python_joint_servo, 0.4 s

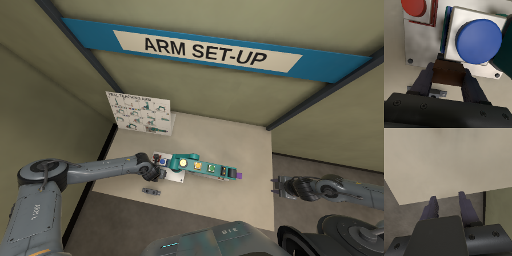R joints 35 102 -107 130 -20 -28 27, 90 -440 942, 0 0 -100, 93 -37 0, 42. L joints 64 34 -123 104 -46 -31 -48, 279 182 834, -1 0 -100, -37 -93 0, 53. Torso joints 596. Base. Camera 215 -11 1704, 36 -7 -93, -19 -98 0
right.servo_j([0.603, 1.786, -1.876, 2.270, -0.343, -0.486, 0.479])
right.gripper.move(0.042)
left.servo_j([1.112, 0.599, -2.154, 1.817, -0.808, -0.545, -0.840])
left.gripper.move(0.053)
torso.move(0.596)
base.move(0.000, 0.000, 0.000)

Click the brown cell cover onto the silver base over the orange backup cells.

right.servo_j([0.602, 1.785, -1.877, 2.270, -0.342, -0.487, 0.479])
left.servo_j([1.094, 0.582, -2.154, 1.777, -0.796, -0.530, -0.855])
left.gripper.move(0.040)
